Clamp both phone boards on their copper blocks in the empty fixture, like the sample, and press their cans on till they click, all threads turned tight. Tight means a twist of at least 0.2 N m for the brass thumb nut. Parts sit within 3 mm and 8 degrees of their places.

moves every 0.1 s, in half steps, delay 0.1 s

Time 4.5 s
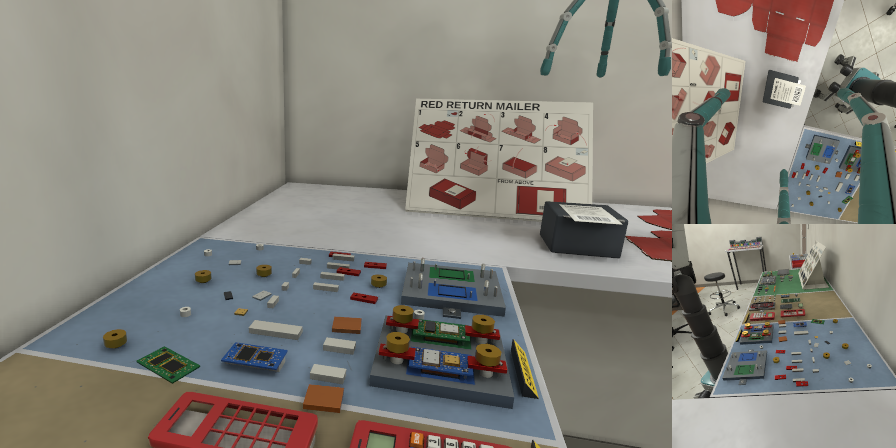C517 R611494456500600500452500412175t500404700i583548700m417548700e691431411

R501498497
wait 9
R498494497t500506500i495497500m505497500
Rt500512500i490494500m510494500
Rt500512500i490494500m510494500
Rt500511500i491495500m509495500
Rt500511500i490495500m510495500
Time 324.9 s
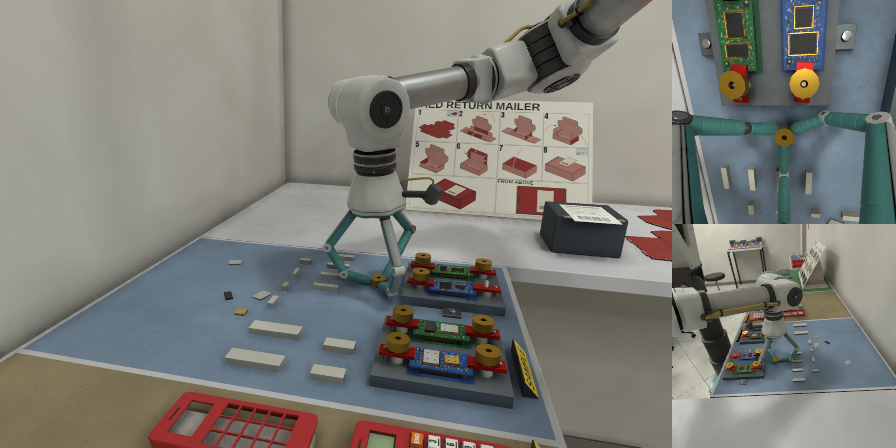C517 R516581411508599508431511428019t500485667i515508667m486508667e586488447

R502490498
R502484498
R502480498
R502476498
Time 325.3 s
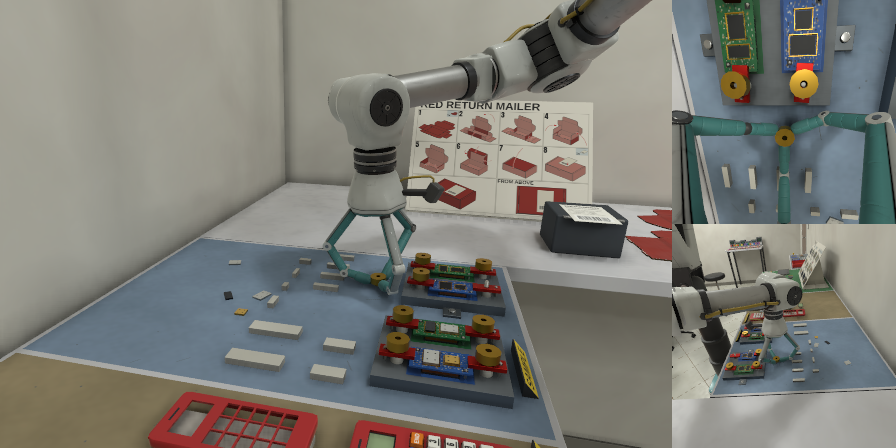C517 R516580411508599508431511428019t500485666i515508667m486508667e586488448

R502474498
R502474498
R502476498
hold
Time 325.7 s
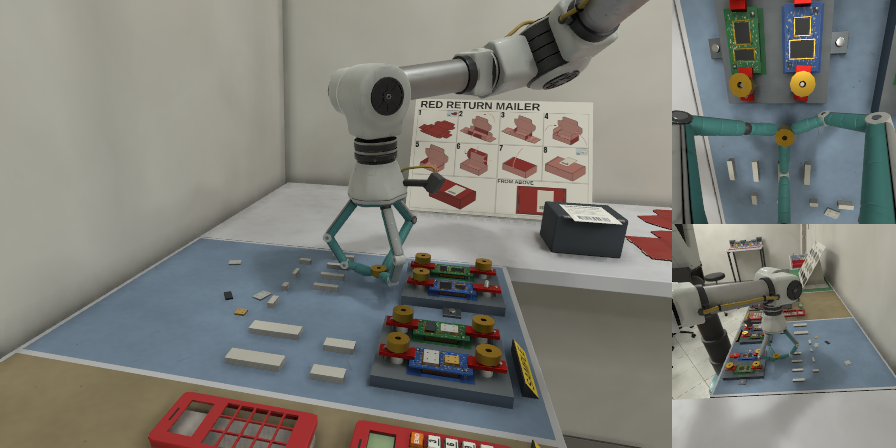C517 R516576411508599508431511428019t500485666i515508667m486508667e586487448

R502490498
hold
hold
hold
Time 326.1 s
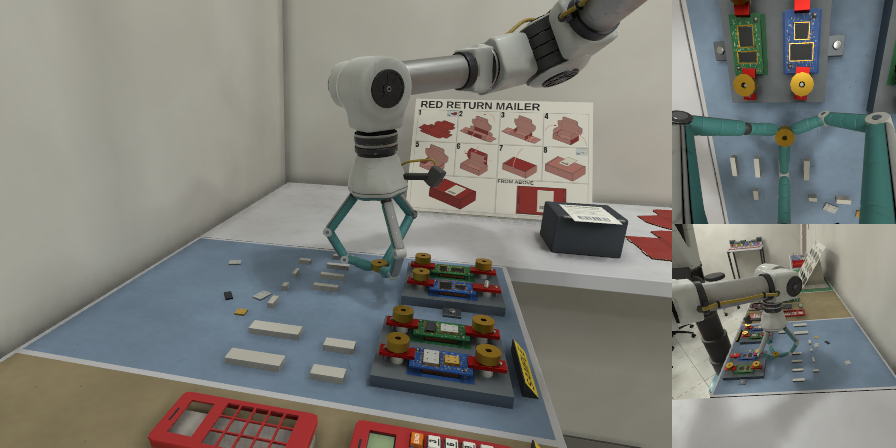C517 R516574411508599508431511428019t500485666i515508667m486508667e586486449

R507490494
R519482492500496500500
R541466482500492500500
R568456472500486500500
R594460464500480500500
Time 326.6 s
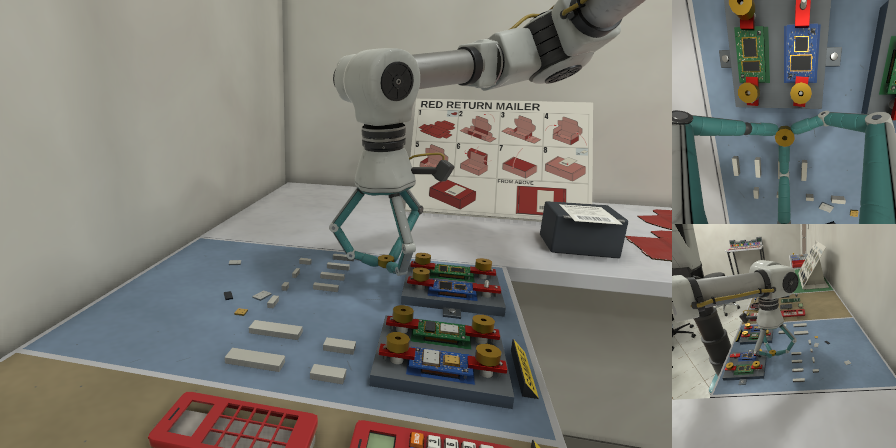C517 R521570409507599508434511426019t500485666i515508667m486508667e589483450

R611472456500476500500
R621488454500472500500
R623500454500472500500
R611506458500476498500
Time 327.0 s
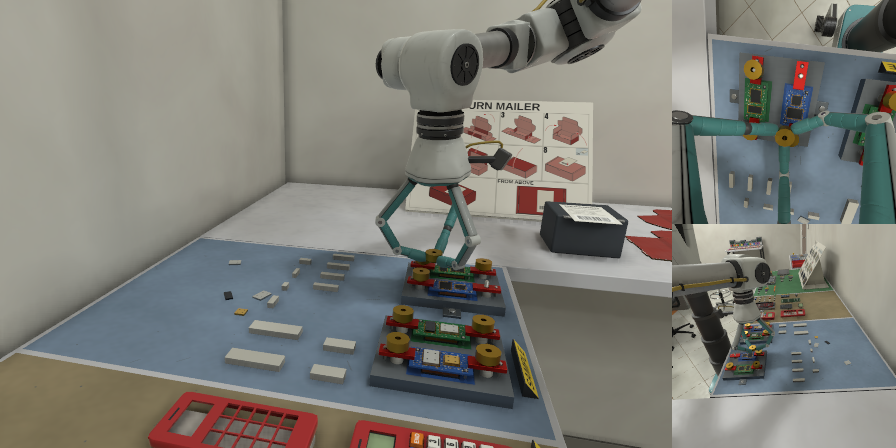C517 R537567403506599509444511418019t500485666i515508667m486508667e596476453

R592510463498480498500t500504499i493497496
R562510474500486498500
R533508484
R515504493
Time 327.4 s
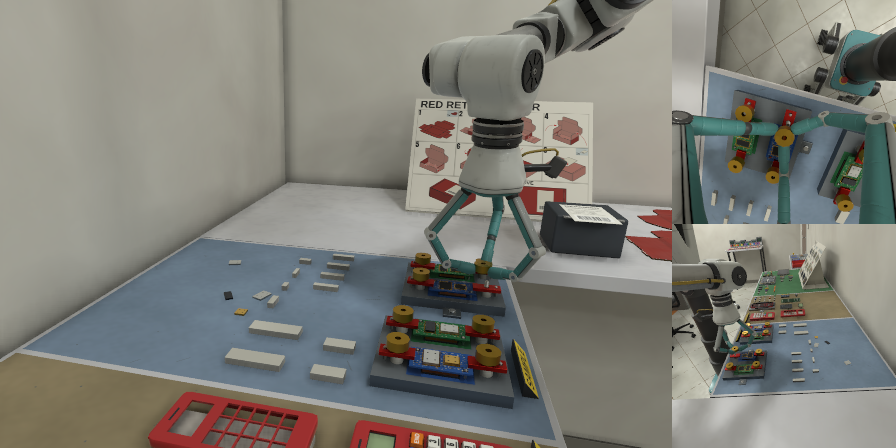C517 R551569398505599510454511412019t500485667i514509666m486508667e603471455

R505502497
hold
R502500498
hold
hold
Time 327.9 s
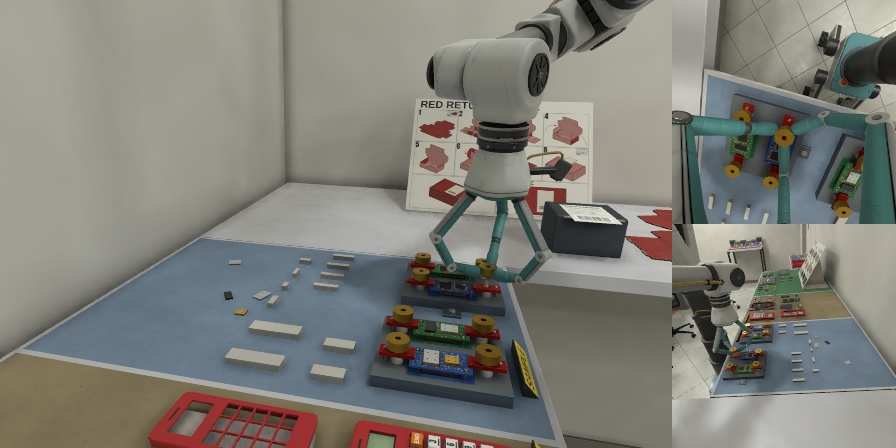C517 R552570398505599510454511412019t500485667i514509666m486508667e603471455

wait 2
R502500498
R501502496
R501504496
R501506496
R501508496
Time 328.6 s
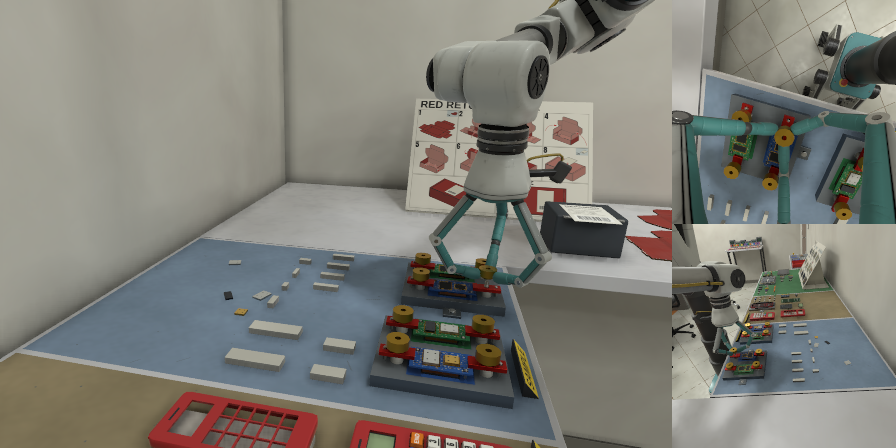C517 R552571398505599510454511412019t500485667i514509666m486508667e603472454

R501512496
R501512496
R502508498
hold
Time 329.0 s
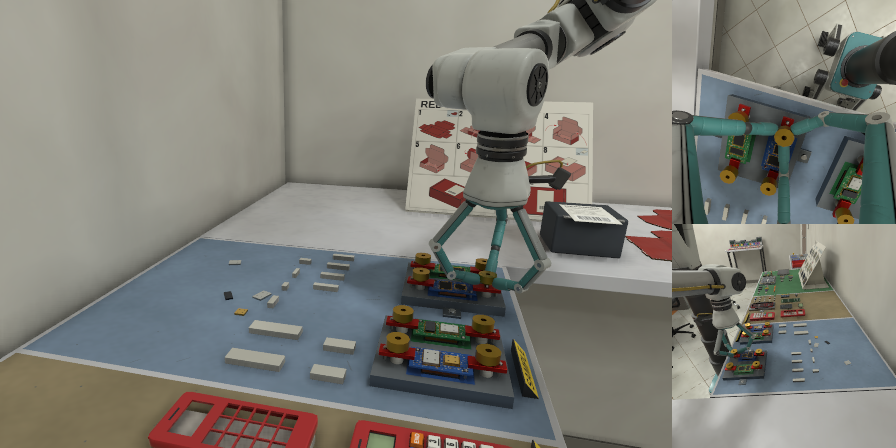C517 R552573397505599510454511412019t500485667i514508666m486508667e603473454

hold
R502500498500494500500t500504498i495498498m506497497
R502500498498482498500t500501499i498499499m502499499
R499498496495444497500t500499500i501500500m499500500
R499494496491406498500t500499500i501500500m499501500
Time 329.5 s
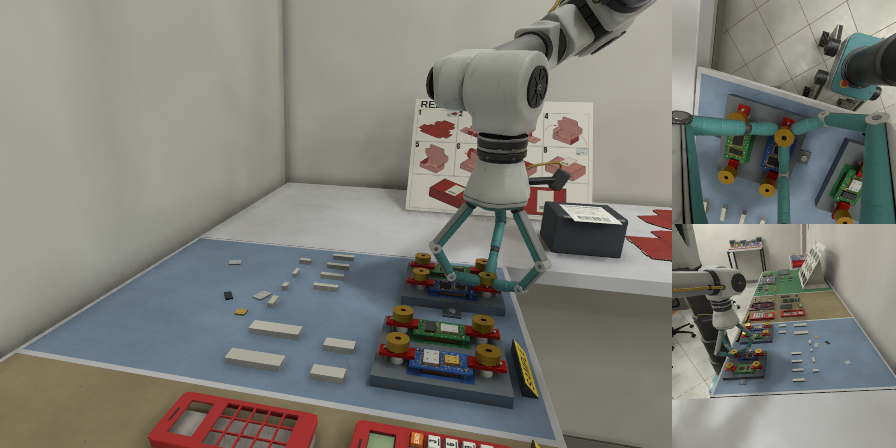C517 R552573397505599509459510409020t500484667i514509666m485508667e603472454

R499494496489374498500t500498500i502501500m499501500
R501492496487362499500t500498500i502501500m498502500
R501494496491358496500t500497500i503502500m497502500
R502494498495358495500t500497500i502501500m498501500
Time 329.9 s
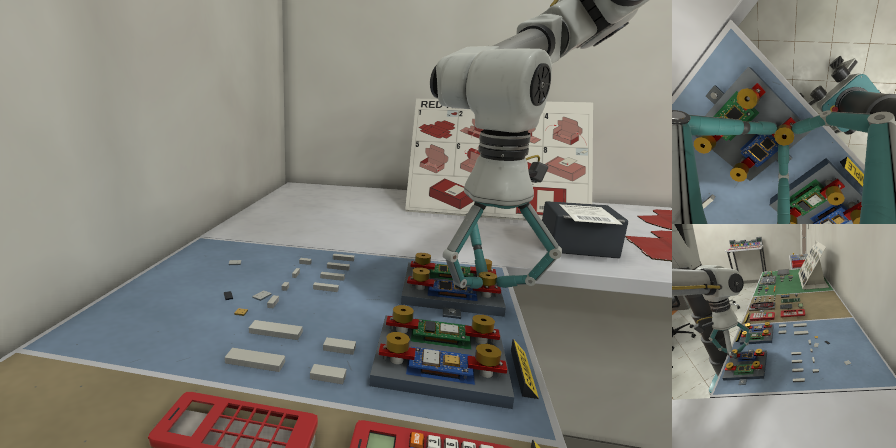C517 R552573397502600506516506401024t500482667i516510666m484509667e605469455

R502496498497356495500m499501500
R502498498499356494500i500500501
R502498498499356494500
R502498498499356494500i500500501
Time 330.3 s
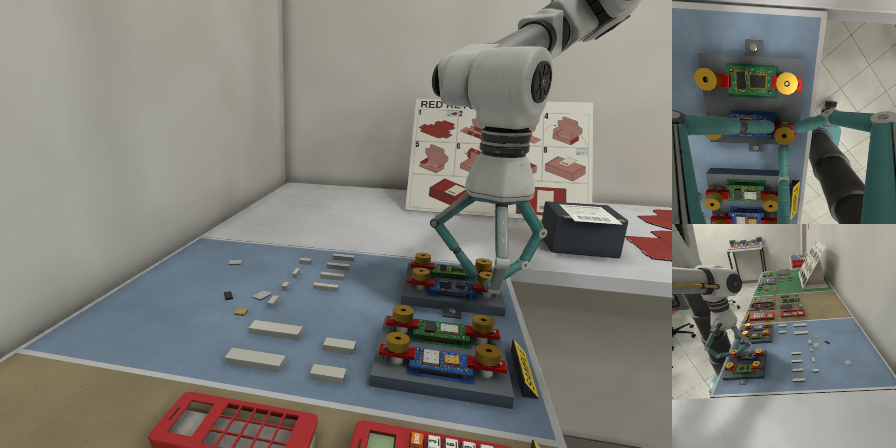C517 R552572397501600504583501444029t500479667i518511667m482510667e605467456

R502498498499356494500
R502498498497356495500
R502498498497356495500
R502498498499356494500
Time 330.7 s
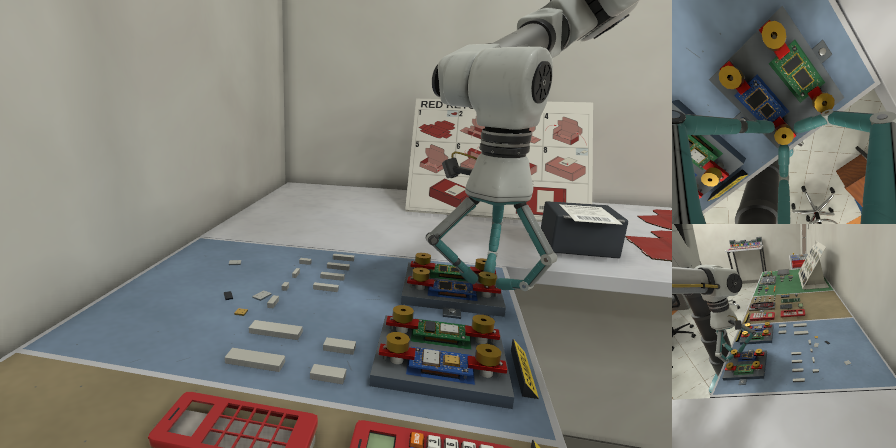C517 R552572397501600504594497533029t500479667i518511668m482511667e604466456

R500498498499358496500
R502498498499358496500e498484502
R502498498499356494500
R502498498499356494500
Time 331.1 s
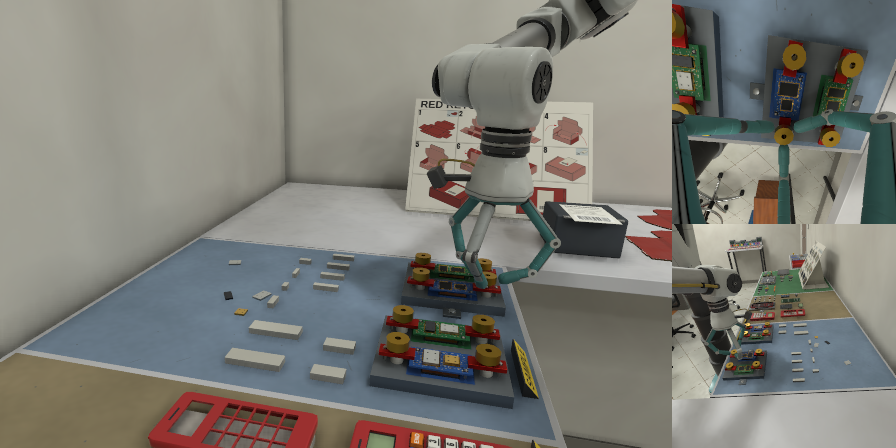C517 R552572397501600504550496587029t500479667i518511668m482511667e604465456

R501498496499356494500
R501498496497356495500
R502498498499356494500
R502498498499356494500
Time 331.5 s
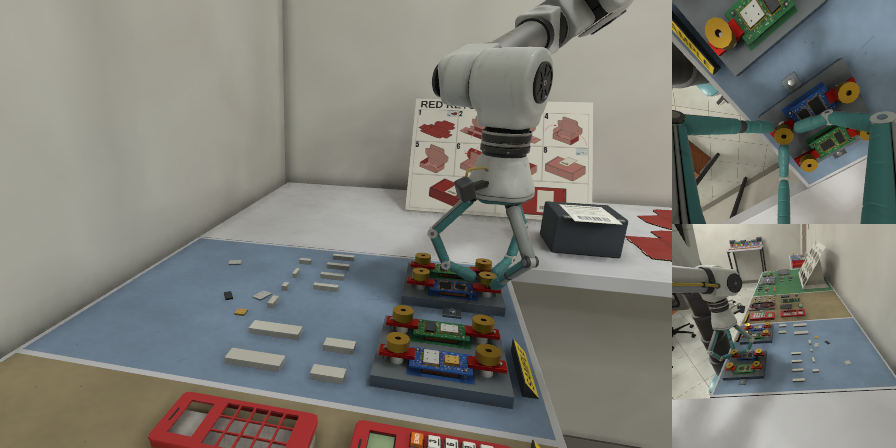C517 R552572397501600504460497592029t500479667i518511668m482511667e603464456

R500498498499358494500
R500498498499358494500
R502498498499356494500
R502498498499360494500t500503500i498498500m502499500
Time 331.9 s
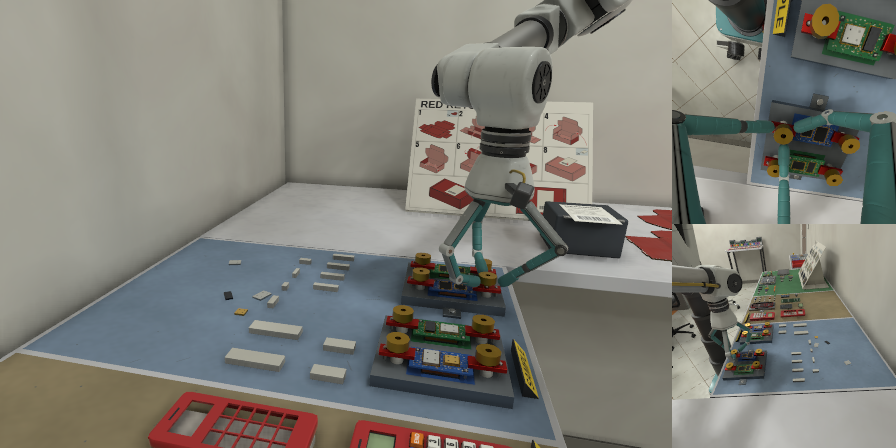C517 R552572397501600504406499534029t500479667i518511668m482511667e603464456

R502498498499384496500t500505500i496497500m504498500
R502498498499418496500t500505500i496497500
R502498498500472498500t500501500i499500500m501500500
R502498498500522500500t500502498i497498498m502499499
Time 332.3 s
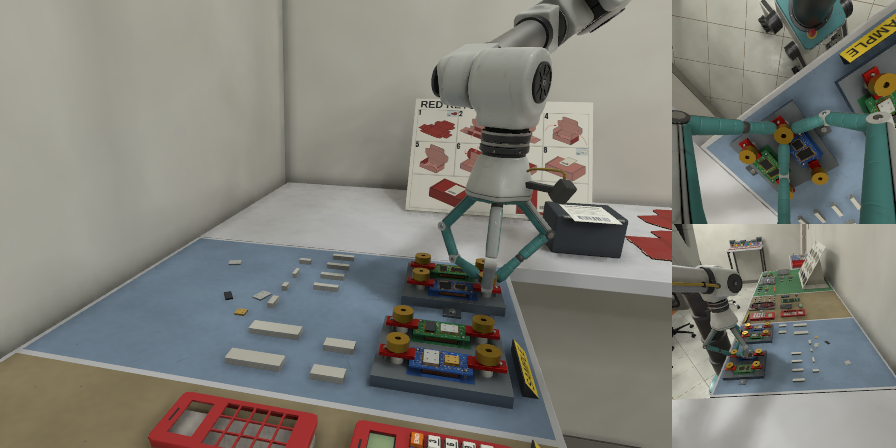C517 R552572397501600504404502473022t500483668i515509668m485509667e602464456

R502498498501574504500t500505497i494496496m505497497
R502498498501608504500t500506496i493495495m506496496
R502496498501628506500t500504498i494497497m504497498
R502496498501634506500t500502499i496498498m502498499
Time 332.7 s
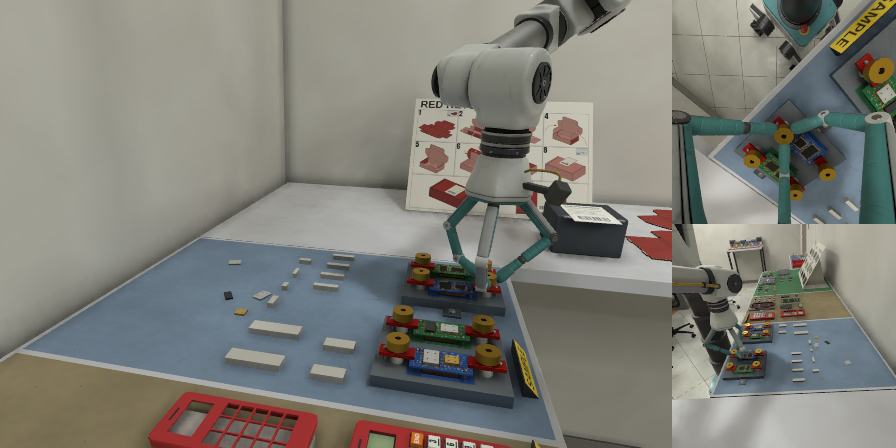C517 R552573397501600504400501503020t500484666i515508667m486509666e603464456

R502496498503636505500
R502496498501636506500t500503498i495498497m503497498e504492499
R501498496501638506500t500504498i494498497
R501498496501638506500t500505498i494497497m504496497
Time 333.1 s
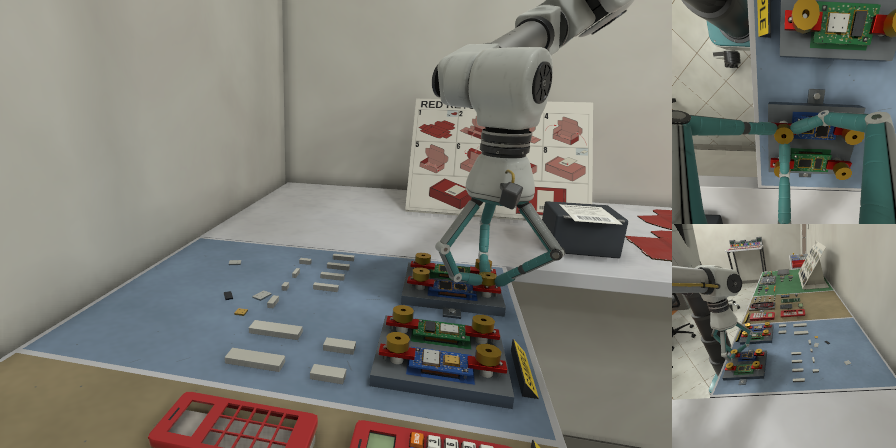C517 R552573397501600504438497578020t500484666i515508667m486509666e603464456

R502498498501638506500
R502498498501638506500
R502496498501638506500
R502496498501636506500
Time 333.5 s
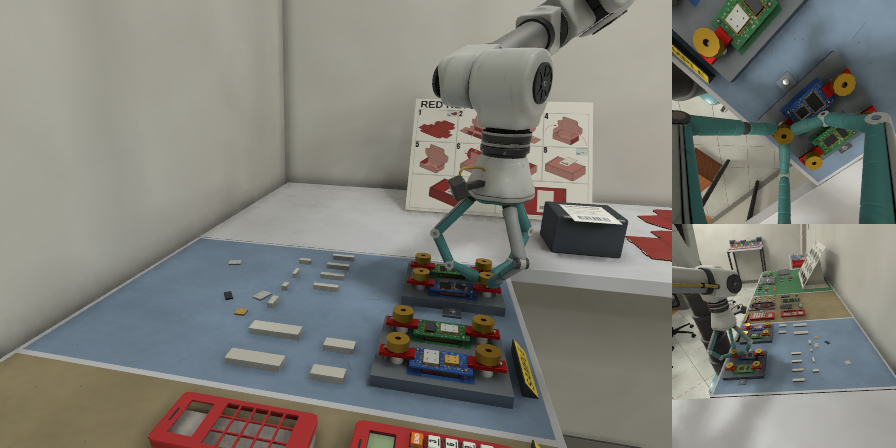C517 R552573397501600504502496600020t500484666i514508667m486509666e604465456

R502496498501636504500
R500498498501636504500
R500498498503638505500t500503498i495497497m503497498
R500498498503638505500t500504498m504496498
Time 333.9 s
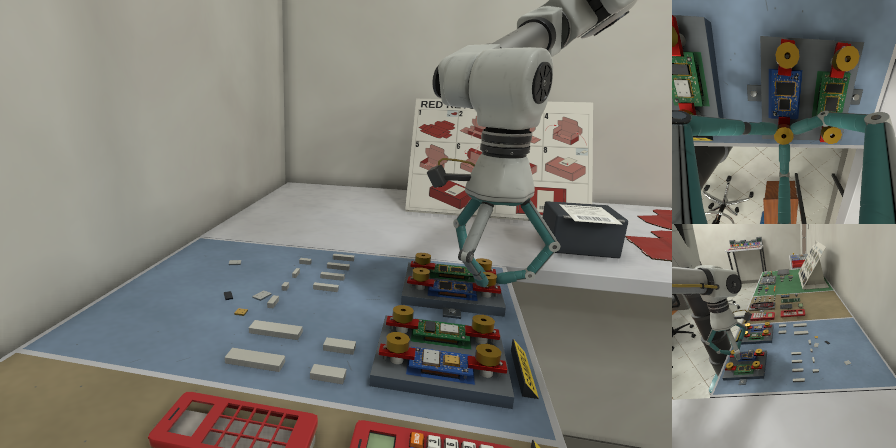C517 R552573397501600504578497562020t500484667i514508667m486509666e604465456

R502498498503638505500m505496497
R500498498501638506500e504492501
R502498498501638506500
R500496498501638506500
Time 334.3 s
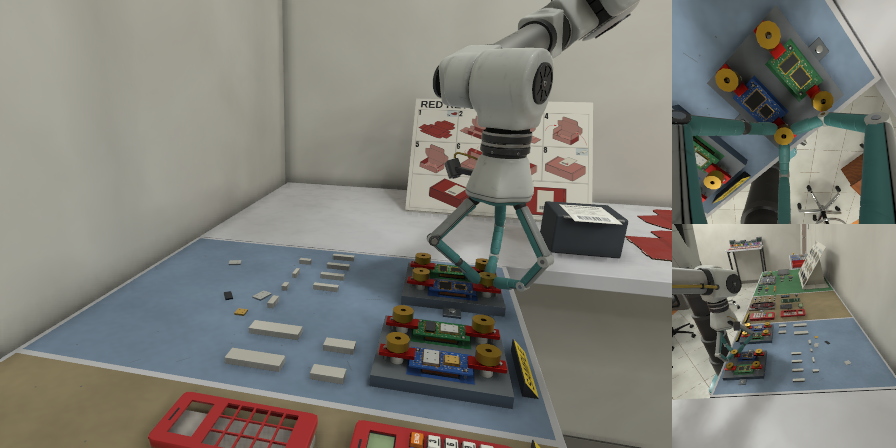C517 R552573397501600504599500489020t500484666i514508667m486509666e605466456

R502496498501636506500
R500498498501636504500
R500498498501636504500
R502498498501638504500
